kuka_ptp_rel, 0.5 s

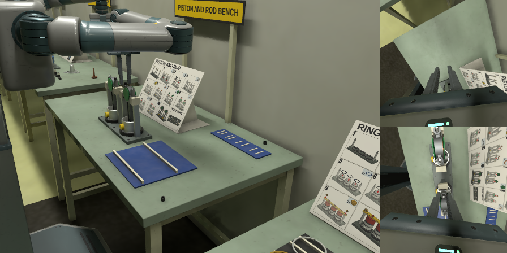R joints 87 24 -82 131 93 -97 -150, 417 -56 240, 0 0 -100, 97 -24 0, 21. L joints 115 66 -102 117 104 -95 123, 499 384 326, 0 -1 -100, 96 -29 0, 26. Torso joints 806. Base. Camera -129 -1360 604, 52 77 -38, 83 -56 1

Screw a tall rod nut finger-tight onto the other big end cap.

R: PTP_REL {A1 0.04, A2 0.05, A3 0.00, A4 -0.05, A5 0.11, A6 -0.04, A7 -0.18}
R: GRIP(0.2)
